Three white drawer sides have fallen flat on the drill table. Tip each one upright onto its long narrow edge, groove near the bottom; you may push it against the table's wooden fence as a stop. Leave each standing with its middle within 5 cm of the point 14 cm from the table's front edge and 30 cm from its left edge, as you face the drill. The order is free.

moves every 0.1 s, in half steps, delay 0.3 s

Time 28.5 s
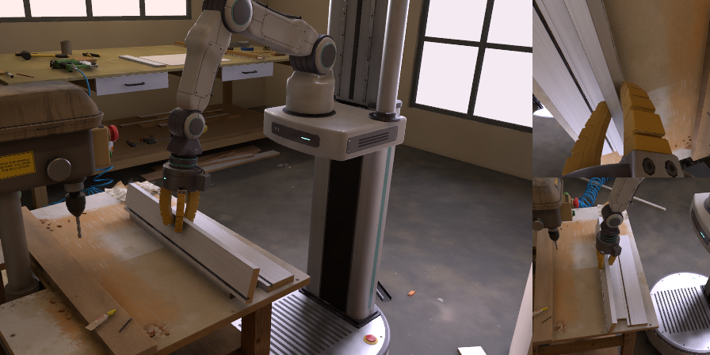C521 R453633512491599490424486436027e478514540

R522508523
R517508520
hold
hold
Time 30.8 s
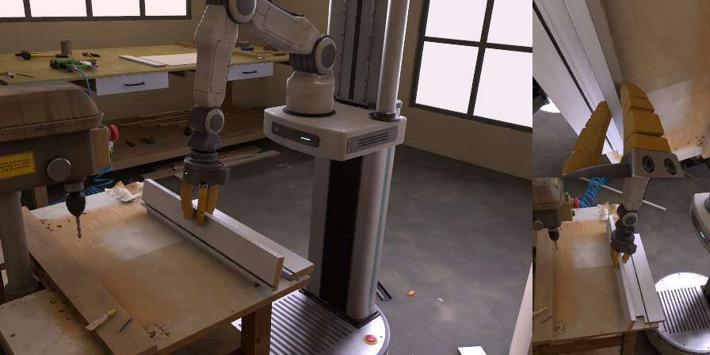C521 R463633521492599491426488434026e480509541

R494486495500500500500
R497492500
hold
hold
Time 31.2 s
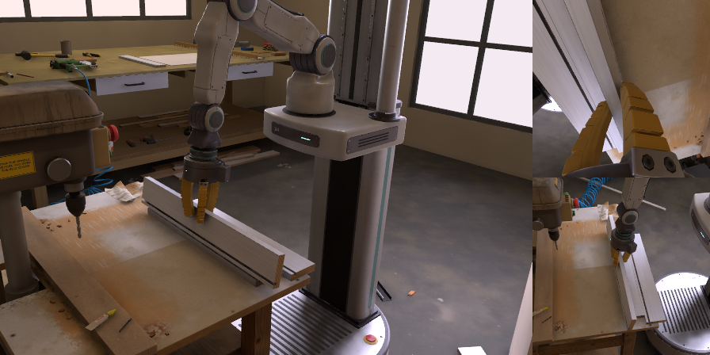C521 R463631521493599492426489434026e481507541

hold
hold
R466504495502500499500
R433510490505502496500
R423516487506502495500
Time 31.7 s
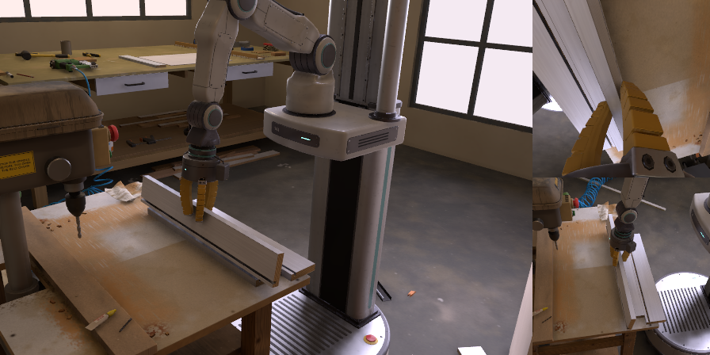C521 R462630521493599492426489434026e481507542

R432520489503500498500
R457520492502500499500
R479516496
R493508498
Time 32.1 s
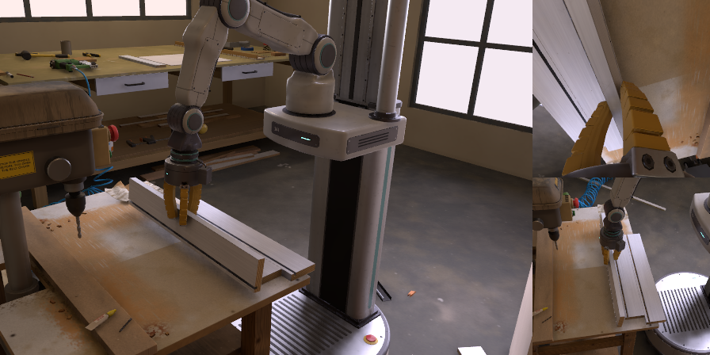C521 R451633519495600496425494434026e476513543

hold
hold
hold
R500498503500500500511
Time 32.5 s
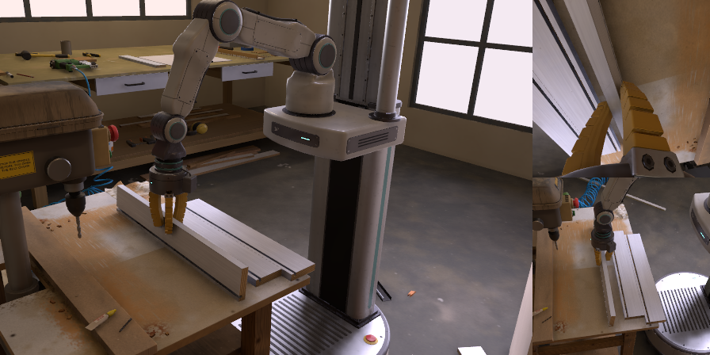C521 R445637518496600497425495434025e473519543

hold
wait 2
R501500502
hold
hold
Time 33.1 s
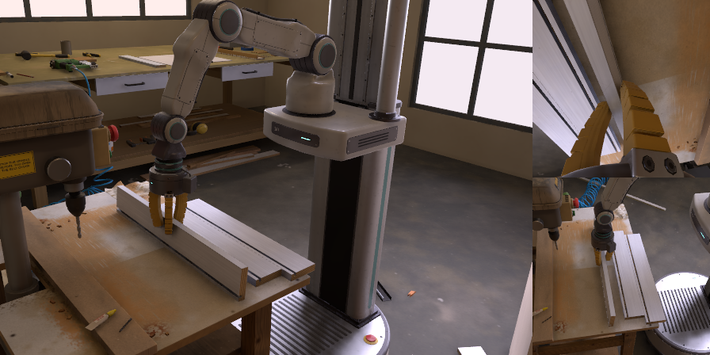C521 R445637518496600496425495434030e473519543

hold
hold
R501480502
R502460503498500501539
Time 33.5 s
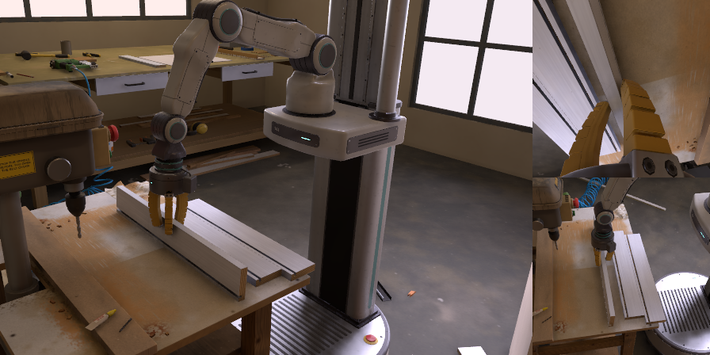C521 R445637518496600496425495434033e473519543

R505454506496500505500
R514460512492500509500
R541476522488498511500
R568490531485496514500
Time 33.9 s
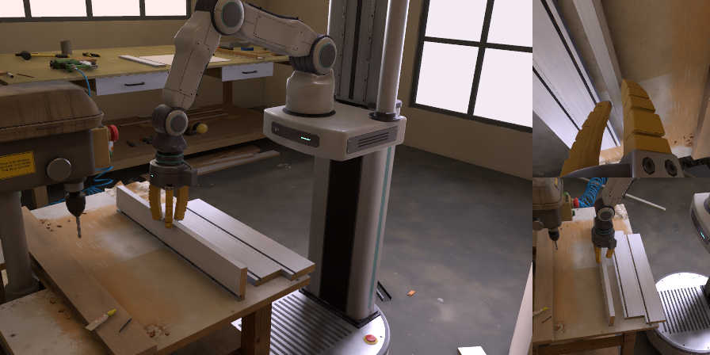C521 R445632518495600496425493434033e474515544

R585500537482494516500
R590504537482492516500
R593512538484490515500
R592522536482488513500
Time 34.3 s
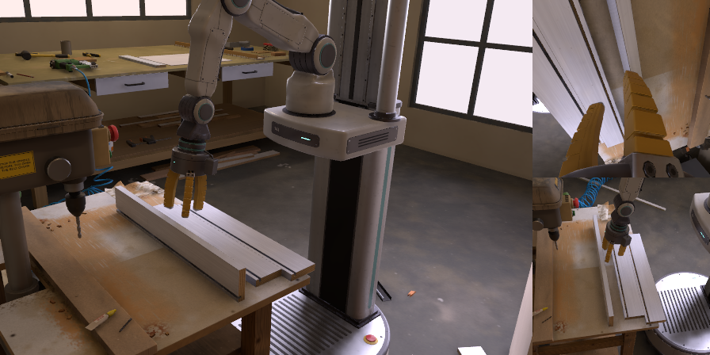C521 R456627523485598486428480434062e478505546

R592530534482488513500
R585534531483488510500
R564540525483490510500
R538542517484494509500
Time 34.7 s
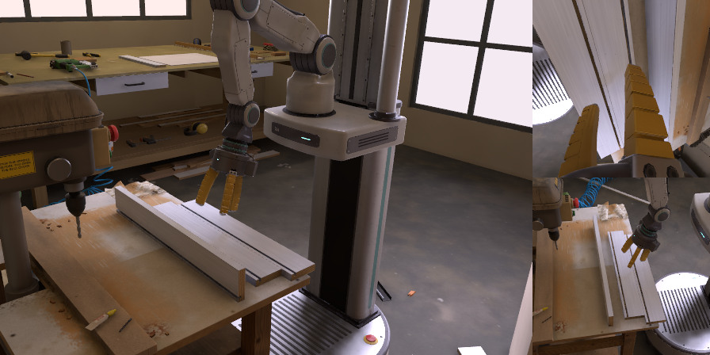C521 R476631531476593472436463432073e482507540

R519526508
R506508501497498502500
hold
hold
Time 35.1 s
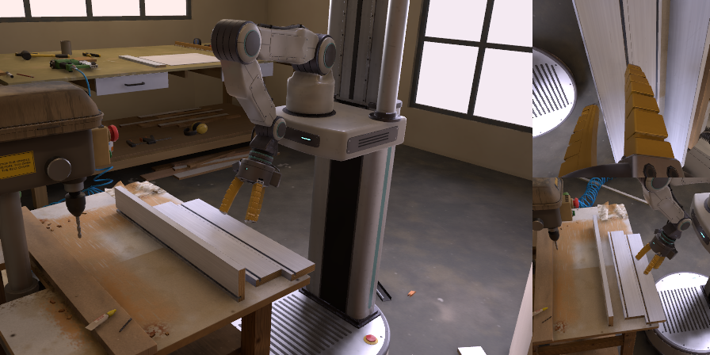C521 R489639537472588461443452433073e484529531

hold
hold
R497500500
hold
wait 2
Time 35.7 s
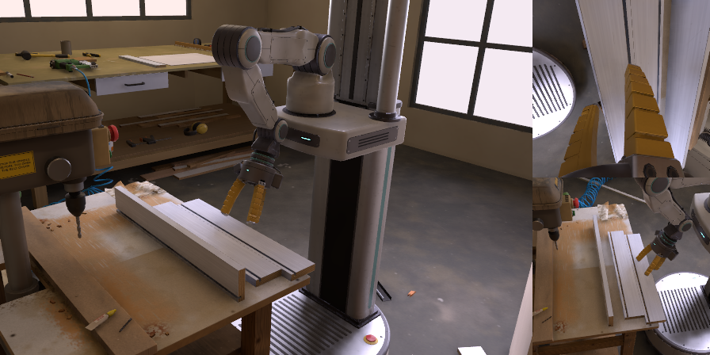C521 R489639536472587460444451433073e484532530

R498514501494500505500
R500530503489500508500
R497536500489500508500
R492532493492500506500
R486526488494502505500
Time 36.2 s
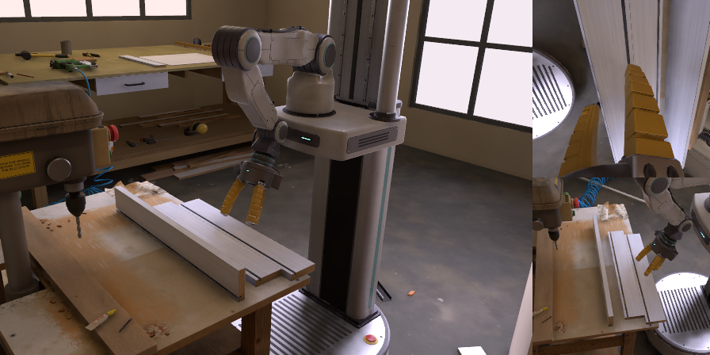C521 R489641536470586458445449434073e484535530

R483520488494502505500
R488510491
R496508498500500500460
R499506496499500498490
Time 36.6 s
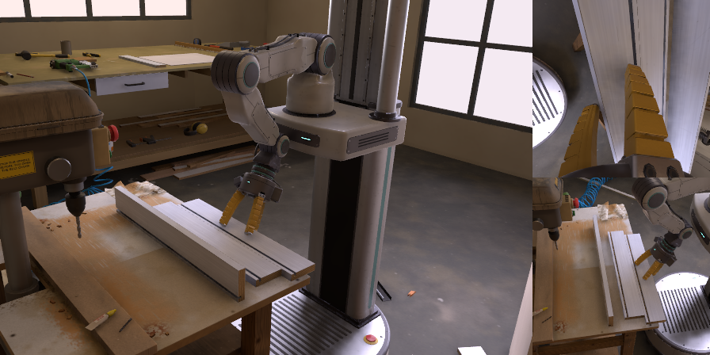C521 R487648535466581453447442438073e483546530

R502504496500500497490
R502504496500500497490
R504504495499502496490
R504504495499502496490
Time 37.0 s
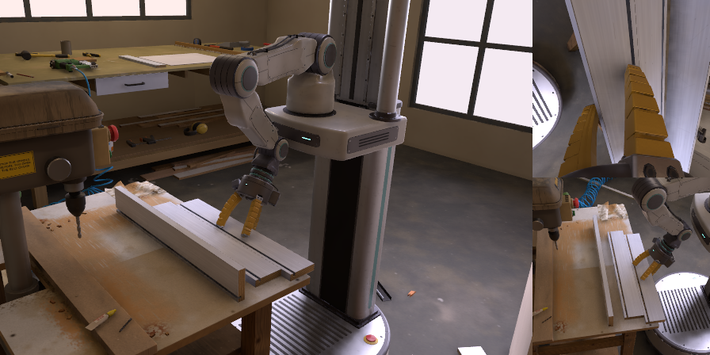C521 R485648534464579451449439439072e482548531

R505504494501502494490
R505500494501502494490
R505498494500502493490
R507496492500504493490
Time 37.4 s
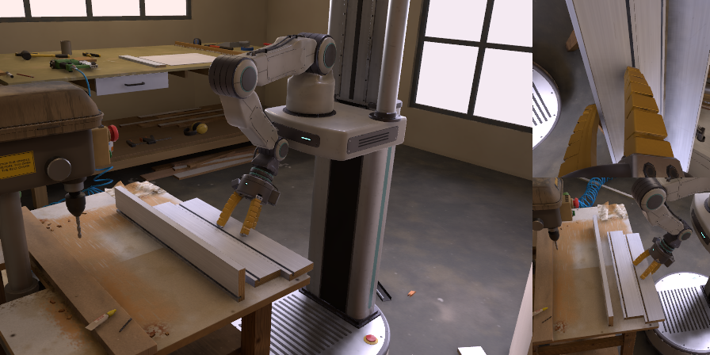C521 R485648534463579451449439440067e482548531

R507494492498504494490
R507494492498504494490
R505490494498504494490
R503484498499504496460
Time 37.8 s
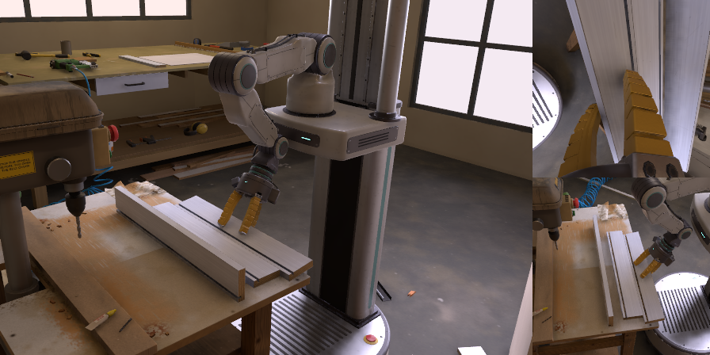C521 R485647534464579451447439440058e482547531

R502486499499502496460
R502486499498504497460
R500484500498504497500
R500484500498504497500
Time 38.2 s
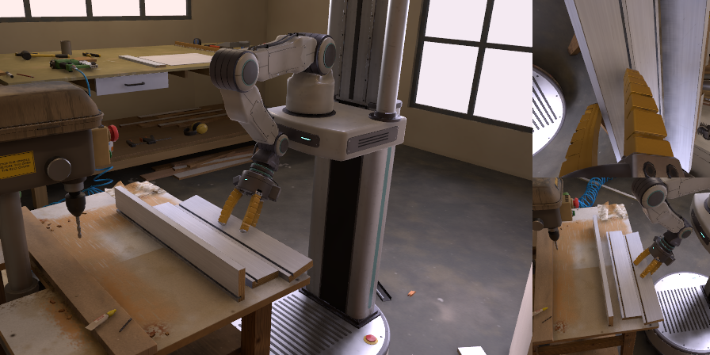C521 R486645534465580451444440443063e483544530

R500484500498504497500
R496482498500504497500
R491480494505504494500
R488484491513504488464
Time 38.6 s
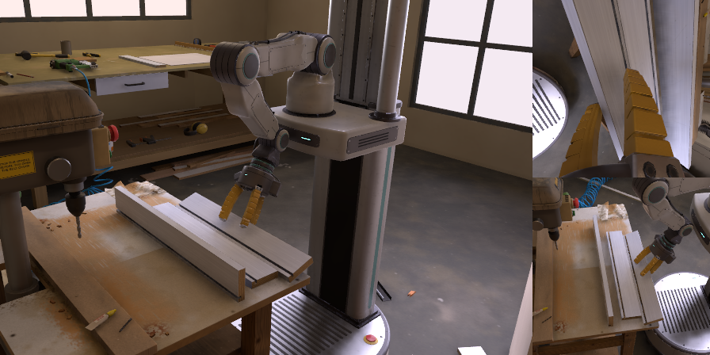C521 R486642533465580451441441445063e483541530

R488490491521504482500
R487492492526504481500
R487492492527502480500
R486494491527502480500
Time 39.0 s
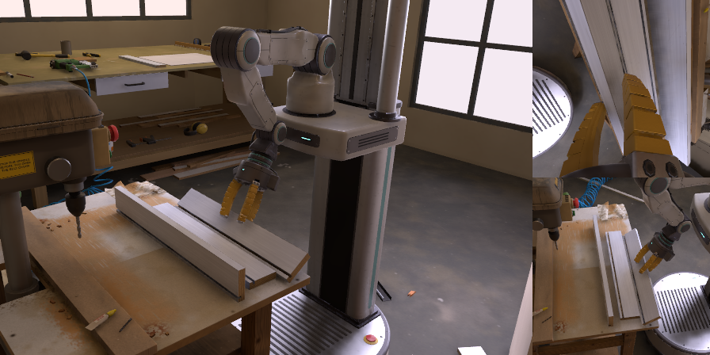C521 R485638532468584456436447444045e484531530

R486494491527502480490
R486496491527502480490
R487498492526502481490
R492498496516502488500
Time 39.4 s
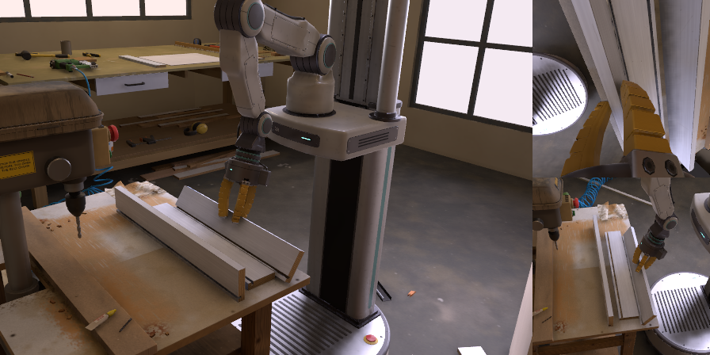C521 R482636530481595474429468437029e485514534

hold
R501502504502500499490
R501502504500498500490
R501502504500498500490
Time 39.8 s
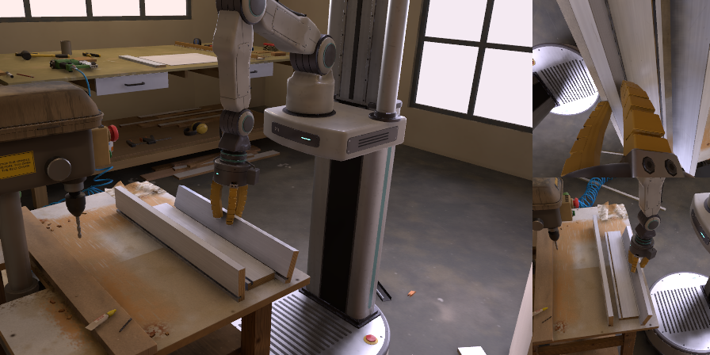C521 R480635528493599491425489435028e486508536

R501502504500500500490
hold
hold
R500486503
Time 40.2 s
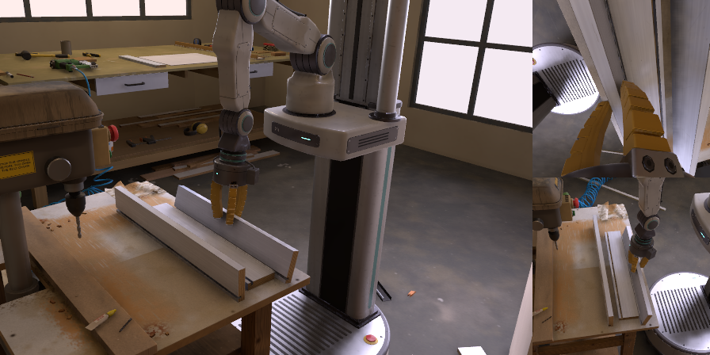C521 R480635528493599491425488435027e486508536

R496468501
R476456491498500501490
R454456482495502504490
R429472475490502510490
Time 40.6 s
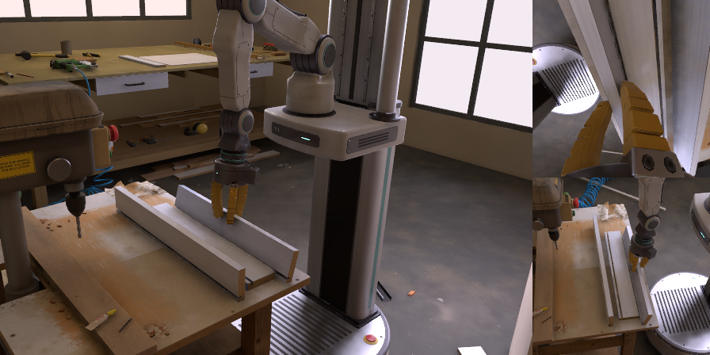C521 R480634528493599491425489435027e486507537

R416490475487502512500
R419500478490502513500
R431500481491500512500
R460498490
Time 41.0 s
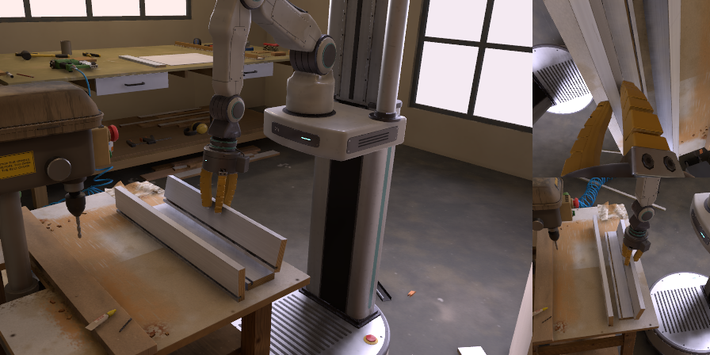C521 R471627525489599487425484436026e485501542

hold
R498496504498500501500
hold
hold
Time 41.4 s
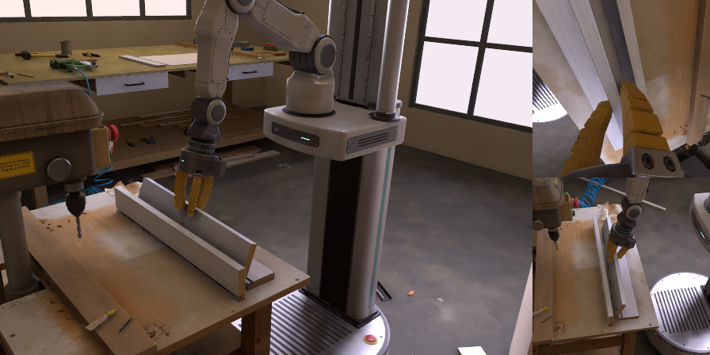C521 R457627520482597482426475437026e480504544

hold
hold
R501498502
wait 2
R500510500
R500524500
R500528500
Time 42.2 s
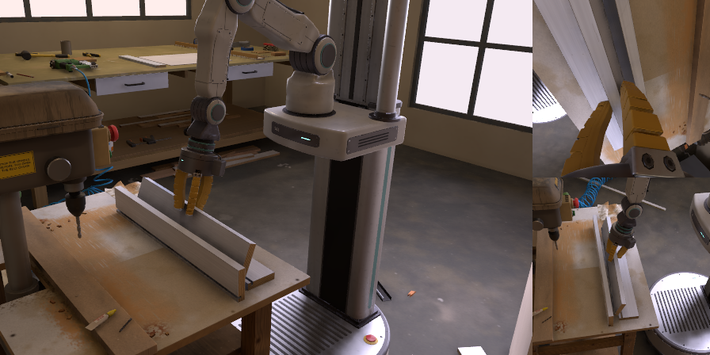C521 R457627521482596481426474438026e480504544

R500522503502500499500
R504512505503500498500
R509504508504500495500
R516502515508500491500
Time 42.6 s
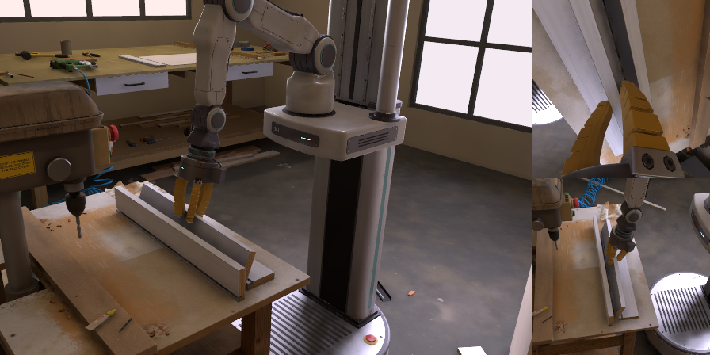C521 R457632520482597481426474437026e479508543

R526500521510500490500
R530500527510500490500
R535500534510498490500
R539500536510498490500
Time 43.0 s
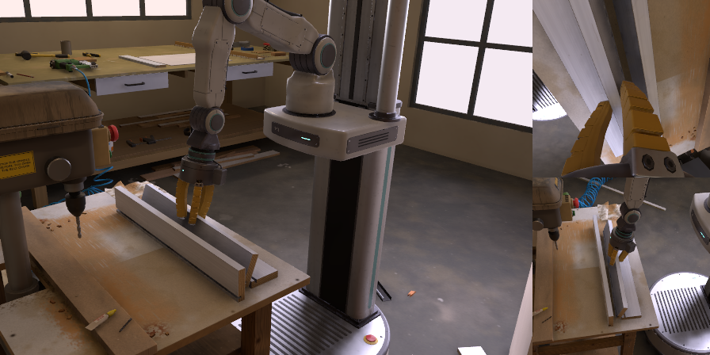C521 R459633522486598485426480436026e478509543

R540502537508498491500
R535502534
R529502528
R516502518
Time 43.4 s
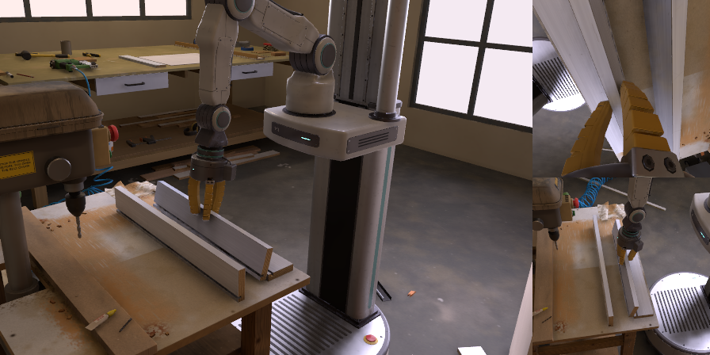C521 R467633529492599492425489435026e479507543

hold
hold
hold
R478498491503500498500
